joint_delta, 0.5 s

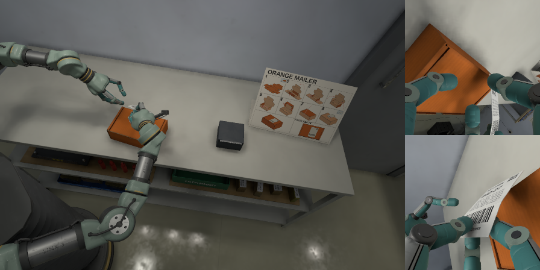R joints 72 20 -60 66 -90 60 -43, 675 38 980, 26 87 -43, -44 -29 -85, 0, tips 0 -8 146, 6 6 147, -6 3 146. L joints 95 42 -96 89 -106 58 52, 658 162 953, 46 -41 -79, 87 39 31, 39, tips 0 28 147, 24 -14 147, -24 -14 147. Torso joints 305. Base. Camera 420 -550 1754, 42 36 -84, 74 -66 9

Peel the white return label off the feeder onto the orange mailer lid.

R499501501499502502496500t500504498i493493495m506497497 L501497499499498501502501i500500500m500500500 B486536475
